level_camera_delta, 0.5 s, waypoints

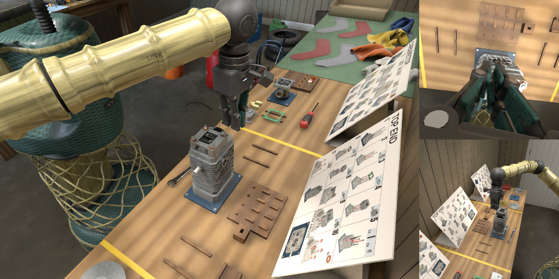R 42 391 512, 1 100 -1, -68 0 -74, 6. Base. Camera 655, -3 66 75, 100 4 0

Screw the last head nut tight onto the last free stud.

R438499526500395501499 B500500500
